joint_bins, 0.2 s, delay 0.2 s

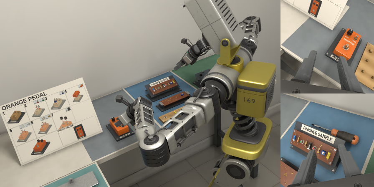R joints 110 85 -119 137 -136 52 61, 436 -280 160, 73 11 -68, 14 -99 -1, 40. L joints 81 84 -89 137 -136 56 60, 439 275 162, 73 -10 -68, -14 -99 0, 39. Torso joints 431. Base. Camera -317 1082 982, 52 -67 -53, -83 -54 -14

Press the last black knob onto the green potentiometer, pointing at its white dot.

128 128 128 128 128 128 128 92 128 128 128 128 128 128 128 91 128 128 128 128
